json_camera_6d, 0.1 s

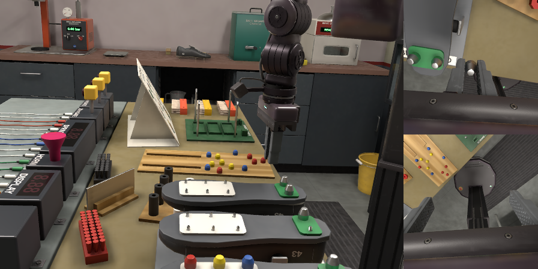R 230 -522 1271, -5 95 32, 58 -23 78, 110. L 149 46 850, -5 95 32, -16 -32 93, 16. Base. Camera 487, 5 -95 -32
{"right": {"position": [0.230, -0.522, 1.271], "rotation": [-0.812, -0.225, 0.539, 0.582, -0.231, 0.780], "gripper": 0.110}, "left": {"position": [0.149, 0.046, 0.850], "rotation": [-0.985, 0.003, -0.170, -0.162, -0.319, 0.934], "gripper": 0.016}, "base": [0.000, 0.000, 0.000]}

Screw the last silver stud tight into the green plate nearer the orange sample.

{"right": {"position": [0.231, -0.522, 1.271], "rotation": [-0.812, -0.224, 0.539, 0.582, -0.231, 0.780], "gripper": 0.110}, "left": {"position": [0.156, 0.052, 0.800], "rotation": [-0.979, 0.012, -0.205, -0.198, -0.319, 0.927], "gripper": 0.000}, "base": [0.000, 0.000, 0.000]}
